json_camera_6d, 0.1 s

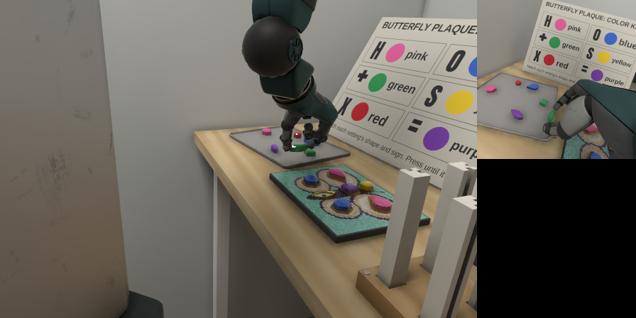R 113 -28 667, -17 67 73, 95 -9 30, 19, tips 15 23 124, 15 71 125, 7 44 69. Base. Camera 262, 3 -93 -37
{"arm": {"position": [0.113, -0.028, 0.667], "rotation": [-0.266, -0.739, 0.619, 0.950, -0.090, 0.299], "gripper": 0.019, "thumb": [0.015, 0.023, 0.124], "index": [0.015, 0.071, 0.125], "middle": [0.007, 0.044, 0.069]}, "base": [0.000, 0.000, 0.000]}

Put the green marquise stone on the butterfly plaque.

{"arm": {"position": [0.118, -0.021, 0.623], "rotation": [-0.294, -0.669, 0.683, 0.944, -0.091, 0.317], "gripper": 0.015, "thumb": [0.015, 0.025, 0.123], "index": [0.015, 0.068, 0.125], "middle": [0.007, 0.044, 0.069]}, "base": [0.000, 0.000, 0.000]}
